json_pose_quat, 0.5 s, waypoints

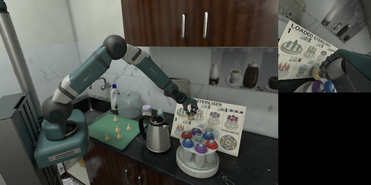R 733 -3 255, 15 0 -99, 99 -3 15, 4, tips 15 37 125, 24 56 126, 7 57 126. Base. Camera 164 -662 752, 33 86 -38, 92 -38 -7
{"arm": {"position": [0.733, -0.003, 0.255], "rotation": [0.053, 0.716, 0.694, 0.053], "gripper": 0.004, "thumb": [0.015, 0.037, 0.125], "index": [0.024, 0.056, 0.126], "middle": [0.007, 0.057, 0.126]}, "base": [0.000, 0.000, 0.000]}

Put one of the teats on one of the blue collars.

{"arm": {"position": [0.754, -0.114, 0.245], "rotation": [0.059, 0.766, 0.639, 0.050], "gripper": 0.000, "thumb": [0.015, 0.040, 0.125], "index": [0.023, 0.055, 0.125], "middle": [0.006, 0.054, 0.125]}}
